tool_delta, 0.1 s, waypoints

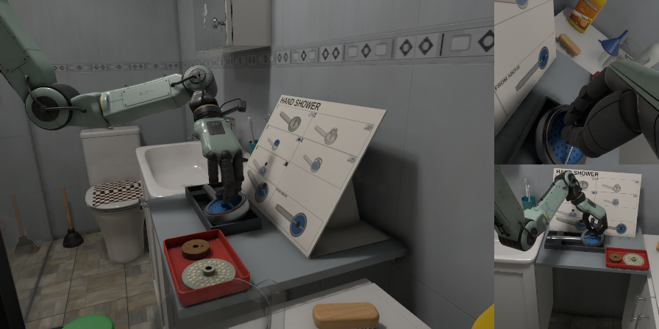R -46 263 696, 3 100 -1, 32 -1 -95, 5, tips 24 43 148, 29 60 147, 8 73 150, -13 51 68. Base. Camera 342, -1 28 96, 100 2 0

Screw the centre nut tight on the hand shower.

R499499503502497500502t500499500i500502500m500501500r500499501 B499500500
